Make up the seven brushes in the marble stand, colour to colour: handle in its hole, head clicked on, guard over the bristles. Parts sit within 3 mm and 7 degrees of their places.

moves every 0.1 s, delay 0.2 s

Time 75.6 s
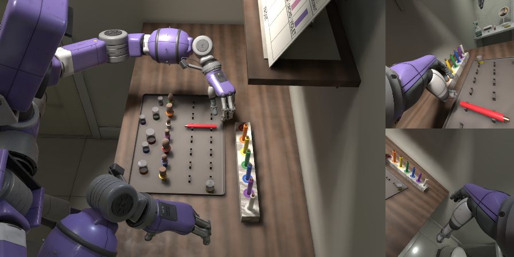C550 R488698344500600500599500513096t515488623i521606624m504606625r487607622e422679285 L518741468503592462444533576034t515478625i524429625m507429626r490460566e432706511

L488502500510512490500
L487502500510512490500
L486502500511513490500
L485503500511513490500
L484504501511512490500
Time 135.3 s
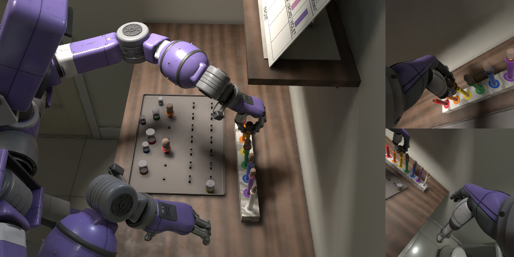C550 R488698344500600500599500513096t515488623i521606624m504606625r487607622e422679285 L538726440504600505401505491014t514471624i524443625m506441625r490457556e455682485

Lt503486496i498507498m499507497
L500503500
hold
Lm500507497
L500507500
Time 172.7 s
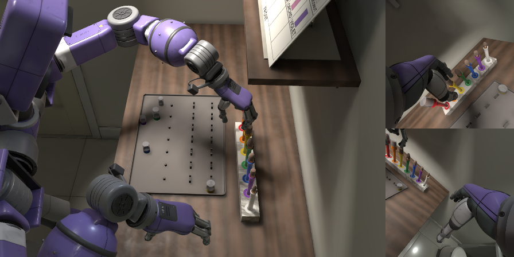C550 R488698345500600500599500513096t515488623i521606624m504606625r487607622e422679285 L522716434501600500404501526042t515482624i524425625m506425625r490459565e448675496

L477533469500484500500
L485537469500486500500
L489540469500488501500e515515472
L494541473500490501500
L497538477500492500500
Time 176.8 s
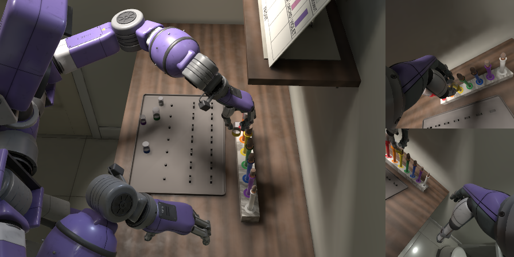C550 R488698344500600500599500513096t515488623i521606624m504606625r487607622e422679285 L530713434499600500400499491018t515471624i524437625m506437625r490457555e453673487

L512501507
L504502503
hold
hold
L500503498
L499506497499500499500
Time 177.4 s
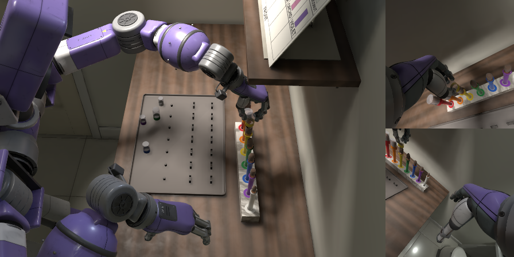C550 R488698345500600500599500513096t515488623i521606624m504606625r487607622e422679285 L538712440500600500400500491018t515471624i524437626m506437625r490457555e454673485

L499511498
L500515500
L501518500
L500518500
L500513500
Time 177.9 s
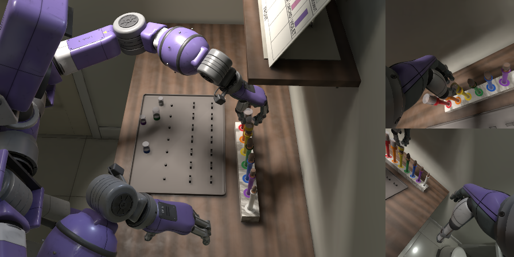C550 R488698345500600500599500513096t515488623i521606624m504606625r487607622e422679285 L538717439501600499400501491018t515471624i524437626m506437625r490457555e454675485

L500508500
L500504500
hold
hold
hold
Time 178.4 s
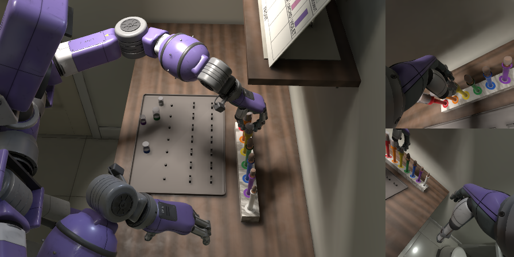C550 R488698344500600500599500513096t515488623i521606624m504606625r487607622e422679285 L538723439501600499400501491018t515471624i524437626m506437625r490457555e454679486

Lt501494499i500503499m500503499
L500501500t499500500i500501500m500501500
Lt500501500i500499500m500499500
L500500500t500501500i500498500m500498500
L500499500t500502500i500497500m500497500
L499497500t500503500i500497500m500497500
L497489502500501500500t500508500i500491500m500491500r500502504
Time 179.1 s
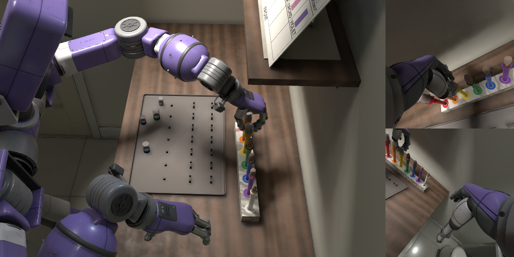C550 R488698344500600500599500513096t515488623i521606624m504606625r487607622e422679285 L538723439501600499400501491021t515473625i524436626m506436625r490457555e454679486

L493481505500502500500m500491500r500503506
L482478513500505500500r500502508e487487522
L470481520500507500500
L460489526500509500500r500500504
L456502527500512501500r500500503
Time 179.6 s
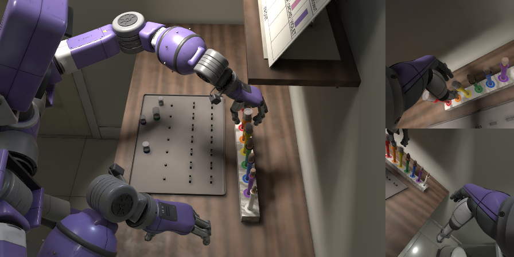C550 R488698344500600500599500513096t515488623i521606624m504606625r487607622e422679285 L534716442501600499400501495038t515480625i524426626m507426625r490459561e451675490

L455510527500515501500
L455517525500517501500
L457522524501518501500
L459523523500519501500e461511530
L461524522500519501500e459509527
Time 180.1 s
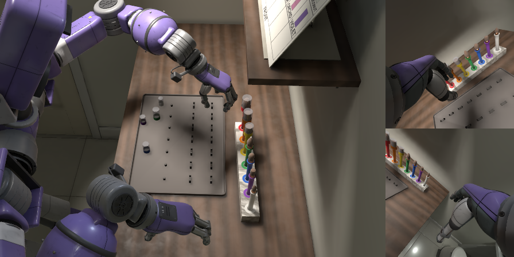C550 R488698345500600500599500513096t515488623i521606624m504606625r487607622e422678285 L509718457501600499402501521040t515481625i524426626m507425625r490459566e429679517

L461524522500519501500
L461523523500518500500
R500502500500499500500 L460526524500517501500
L459526525500516501500
L460524524500513501500
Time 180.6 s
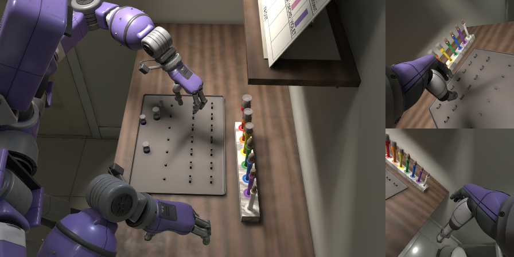C550 R488698344500600500599500513096t515488623i521606624m504606625r487607622e422679285 L488731469501600500415501553040t515481625i524426626m507425625r490459566e406685529

L461523523500511501500
L464522522501509500500
L472517517501506500500
L480512512500503501500
L490506507500502501500
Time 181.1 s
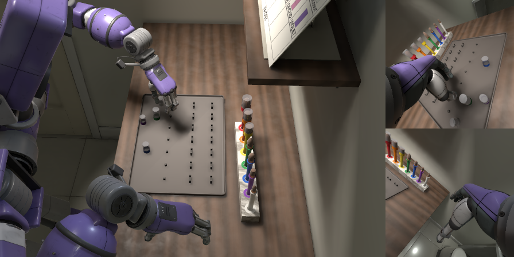C550 R488698345500600500599500514096t515488623i521606624m504606625r487607622e422679285 L470742480501600500427501568040t515481625i524426626m507425625r490459566e388687532

L497502503
L500501500500500500500
hold
L500500500
L500501500t500497500i500504500m500503500
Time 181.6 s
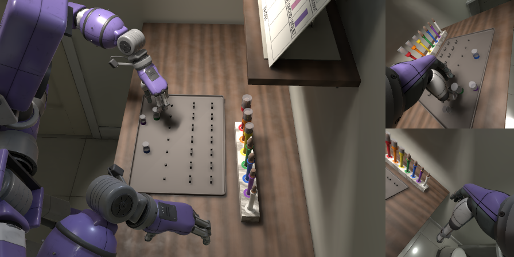C550 R488698344500600500599500514096t515488623i521606624m504606625r487607622e422679285 L464745483500600500430500571040t515481625i524426626m507425625r490459566e382686533

L501507500t500494500i500506500m500505500
L501514500i500507500m500505500
L501515500t500495500i500507500m500505500
L501513500t500495500i500507500m500505500
L500508500i500507500m500505500
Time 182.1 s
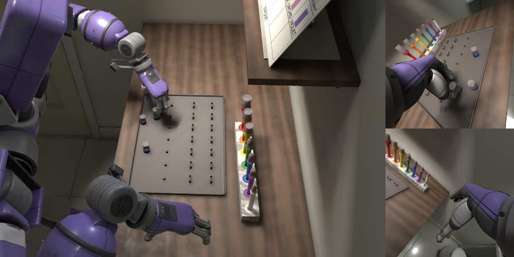C550 R488698344500600500599500514096t515488623i521606624m504606625r487607622e422679285 L464749483500600500429500571029t515476625i524432626m506430625r490459566e383687533

Lt500495500i500507500m500505500
Lt501500500i500503500m500505500
Li499501499m500505500
Lm500505500
Lm500506499
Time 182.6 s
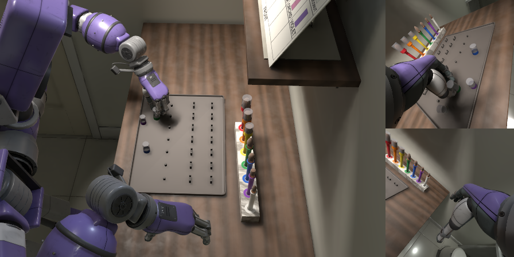C550 R488698344500600500599500514096t515488623i521606624m504606625r487607622e422679285 L464752483500600500429500571019t515473625i525439626m506438626r490459566e384687533

Lt500495499i500504499m500501499
Lt500489498i500506499m500502499r500500498
Lt499490498i500505499m500501499r500500497
Lt500490498m500503499
L500499500i499505499m499504498r500500497
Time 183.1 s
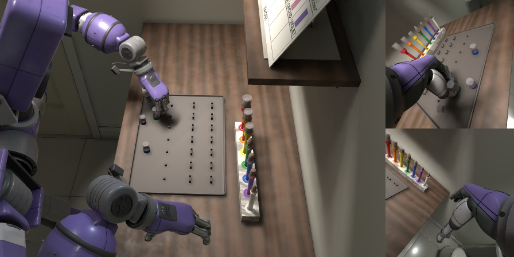C550 R488698344500600500599500514096t515488623i521606624m504606625r487607622e422679285 L464752483500600500429500571017t515472625i524440626m507440626r490459565e384687533

L502494499r500500497
L506488496t501490497i498506498
L514485490r500500497
L522484485500499501500
L532482479500497501500r500499497
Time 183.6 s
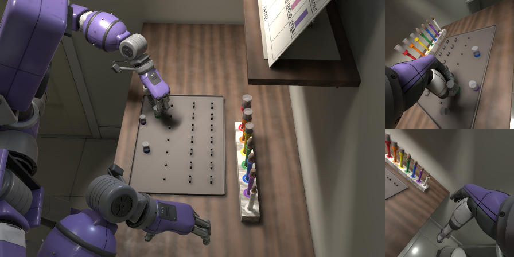C550 R488698344500600500599500514096t515488623i521606624m504606625r487607622e422679285 L467748481500600500429500571016t515472624i524440626m506440625r490459560e387687532

L538479474500496500500e544497493
L539478473500495500500r500499498
L539477472500494500500t501489497i499506498r500499498
L538478472500492499500m500504498
L538476472500491499500r500499499
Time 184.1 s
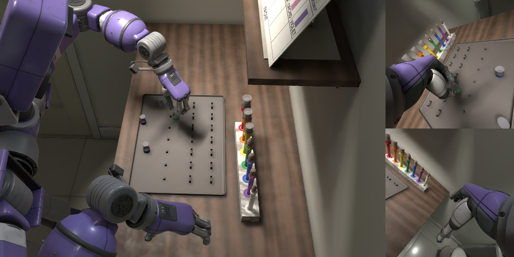C550 R488698344500600500599500514096t515488623i521606624m504606625r487607622e422679285 L486737468499600500424499565016t515472624i524440626m506440625r490458557e409686528

L537476472500491499500t501488497i499507498m500505498
L536476472500491499500e539487476
L536475471500492500500e538484473
L536474472500493500500
L536474470500494499500
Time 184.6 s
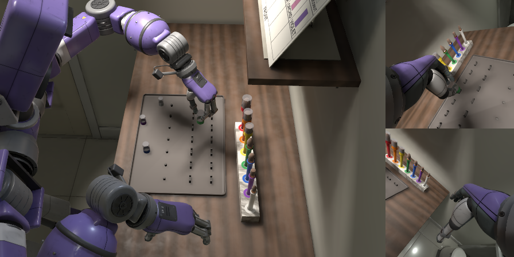C550 R488698344500600500599500514096t515488623i521606624m504606625r487607622e422679285 L506724453499600500415499552016t515471624i524440626m506440625r490457556e430681516

L534475470500495499500
L534474469500496499500
L535476469500497499500
L535483470500498499500
L534490473500498499500e522490458
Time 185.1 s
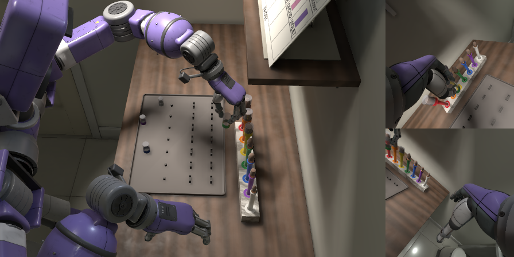C550 R488698344500600500599500514096t515488623i521606624m504606625r487607622e422679285 L523711439499600500411500545016t515471624i524440626m506440625r490457556e445675501

L529497479e518494462
L521501486501499499500
L510502494i498508497
L503501499
hold
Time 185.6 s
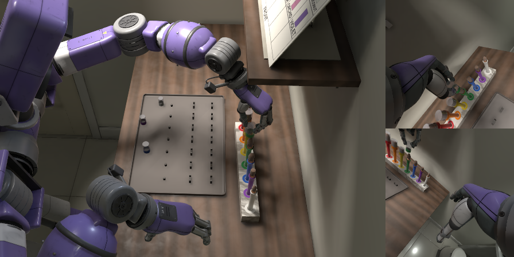C550 R488698344500600500599500514096t515488623i521606624m504606625r487607622e422679285 L538708427500600500410499543016t515471624i524440626m506440625r490457556e455672480

hold
L500503498499500500500
L501506497
L501511498499500500500
L500514500
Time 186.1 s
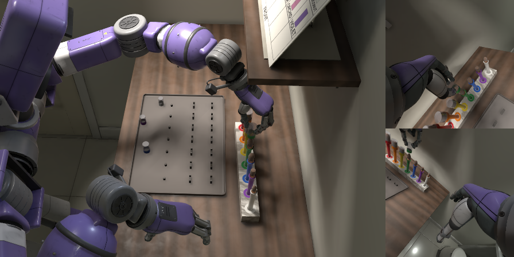C550 R488698344500600500599500514096t515488623i521606624m504606625r487607622e422679285 L538709427500600500409500542016t515472624i523440625m506440625r490457556e456672480

L500516501
L500515500
L500516500
L500515500
L500511500
